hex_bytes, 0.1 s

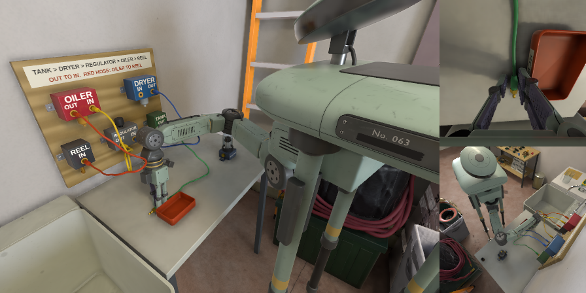R -230 557 587, 0 99 -15, 83 -9 -55, 21. Base. Camera 577, -1 49 87, 100 1 0

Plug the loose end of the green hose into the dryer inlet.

800800800800800800D24800800800
